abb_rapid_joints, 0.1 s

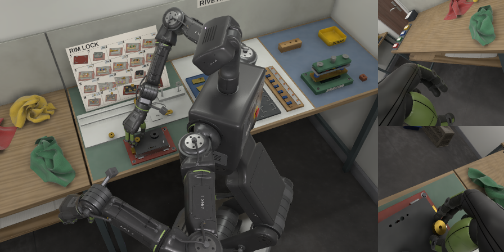R joints 100 20 -134 109 49 -17 49, 395 8 874, 0 -1 -100, 34 94 -1, 25, tips 15 27 124, 24 67 126, 6 67 126, -10 40 66, -21 39 59. L joints 87 118 -73 123 96 -64 6, 301 484 1101, 0 -1 -100, -100 0 0, 36, tips 15 -21 125, 24 -72 126, 6 -72 126, -10 -40 66, -22 -39 60. Torso joints 468. Base. Camera -233 861 2169, 27 -59 -76, -92 -39 -2
T_ROB_R: MoveAbsJ [99.7,20.0,-133.5,108.9,49.2,-16.9,49.0], vmax, fine, tool0;
T_ROB_R: g_MoveTo 24.7;
T_ROB_R: Set_thumb [15.3,27.3,124.2];
T_ROB_R: Set_index [23.6,66.6,125.6];
T_ROB_R: Set_middle [6.4,67.3,126.1];
T_ROB_R: Set_ring [-9.8,40.4,65.8];
T_ROB_R: Set_little [-21.2,38.9,59.4];
T_ROB_L: MoveAbsJ [86.8,118.5,-73.5,122.9,95.5,-63.6,6.0], vmax, fine, tool0;
T_ROB_L: g_MoveTo 36.4;
T_ROB_L: Set_thumb [15.5,-20.7,124.8];
T_ROB_L: Set_index [24.2,-72.0,125.5];
T_ROB_L: Set_middle [6.1,-72.3,125.5];
T_ROB_L: Set_ring [-9.8,-40.2,65.9];
T_ROB_L: Set_little [-21.5,-39.3,59.6];
Set_torso [468.0];
Set_base [0.0,0.0,0.0];

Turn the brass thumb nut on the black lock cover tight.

T_ROB_R: MoveAbsJ [103.1,16.6,-139.2,106.4,56.1,-8.1,40.8], vmax, fine, tool0;
T_ROB_R: g_MoveTo 21.8;
T_ROB_R: Set_thumb [15.2,30.1,124.2];
T_ROB_R: Set_index [23.6,66.4,125.6];
T_ROB_R: Set_middle [6.5,67.7,125.0];
T_ROB_R: Set_ring [-9.8,40.4,65.7];
T_ROB_R: Set_little [-21.0,38.3,58.7];
T_ROB_L: MoveAbsJ [86.8,118.7,-73.6,123.3,95.3,-63.3,6.2], vmax, fine, tool0;
T_ROB_L: g_MoveTo 36.5;
T_ROB_L: Set_index [24.2,-72.1,125.6];
T_ROB_L: Set_middle [6.1,-72.1,125.5];
T_ROB_L: Set_ring [-9.8,-40.3,65.4];
T_ROB_L: Set_little [-21.4,-39.3,59.3];
Set_torso [470.0];
Set_base [-0.1,-0.1,0.0];
